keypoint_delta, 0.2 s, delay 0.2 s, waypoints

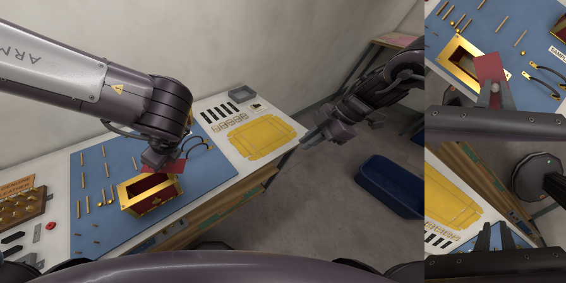R 301 372 304, -34 94 3, -9 0 -100, 17. L -156 389 243, -33 93 15, 44 1 90, 15. Base. Head 0 50. Camera 587, 0 77 64, 100 0 0

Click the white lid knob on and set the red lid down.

R500500500 L485501499474497463497497486 B500500500
